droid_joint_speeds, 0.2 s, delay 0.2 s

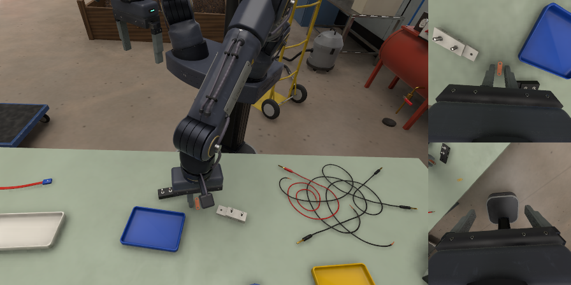R joints -38 35 -3 82 -15 76 40, 445 12 271, 0 0 -100, 0 -100 0, 110. L joints 5 58 -12 68 -12 52 40, 590 309 12, 0 0 -100, 70 -71 0, 21. Torso joints 519. Camera 830 495 525, -61 -38 -70, -57 82 5

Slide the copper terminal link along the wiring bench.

[0.00, 0.00, 0.00, 0.00, 0.00, 0.00, 0.00, 0.00, 0.01, 0.01, 0.01, -0.03, 0.01, 0.02, -0.01, 0.88, 0.000]
